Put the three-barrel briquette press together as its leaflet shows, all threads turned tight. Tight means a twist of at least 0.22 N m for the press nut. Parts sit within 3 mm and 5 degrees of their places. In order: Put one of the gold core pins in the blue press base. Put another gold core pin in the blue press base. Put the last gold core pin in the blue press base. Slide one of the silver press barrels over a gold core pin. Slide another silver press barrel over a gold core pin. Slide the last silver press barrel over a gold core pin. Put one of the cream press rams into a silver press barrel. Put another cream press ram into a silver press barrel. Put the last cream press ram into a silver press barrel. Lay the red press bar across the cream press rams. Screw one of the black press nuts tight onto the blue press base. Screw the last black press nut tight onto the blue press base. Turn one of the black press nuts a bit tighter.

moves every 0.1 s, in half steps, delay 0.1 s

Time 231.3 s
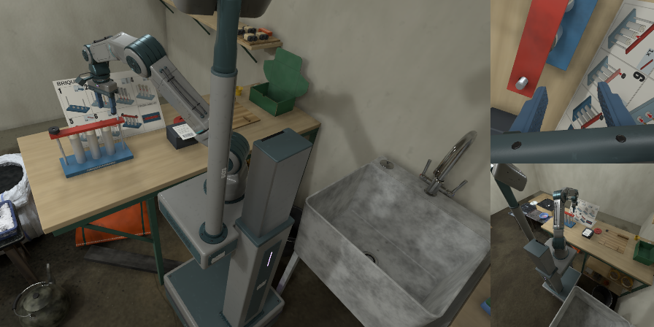C540 R374665517499600499406500535057e436580461

R560526575500424500500
R562526574500424500500
R562526574500424500500
R560526572500424500500
R559528571500424500500
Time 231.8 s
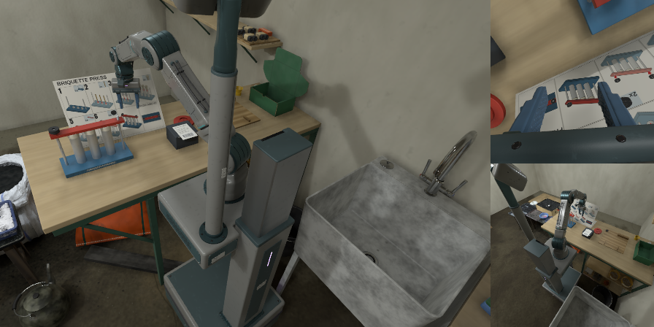C540 R389671537500600499405500468057e444580476

R559528571500424500500
R560528572500424500500
R560528572500424500500
R562528571500422500500
R563528573500422500500
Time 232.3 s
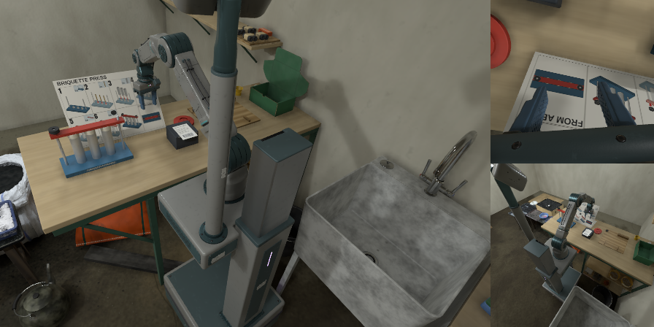C540 R406679557500600499453499412057e454586494

R564528575500424500500
R566530576500424500500
R568530577500424500500
R571530580501424502500
R572532582501426502500
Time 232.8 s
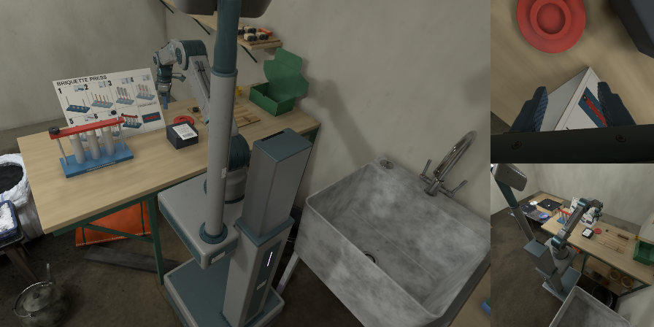C540 R421686575501600499513499401057e463594506

R573532583500428500500
R573532583500430500500
R574532585500434500500
R569530578500442500500
R561530570501452502500
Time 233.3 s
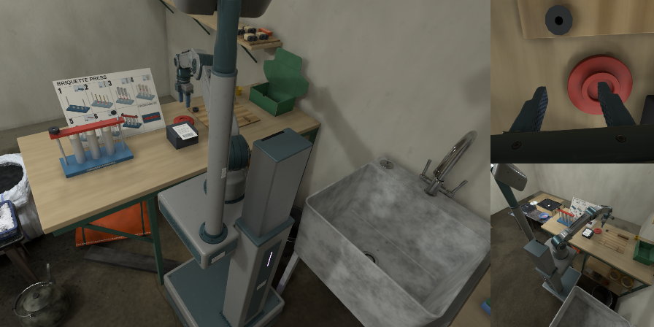C540 R440694597501600499570499428057e474611521

R546528551501466502500
R529526531500478500500
R509520513
R501510504502496499500
hold
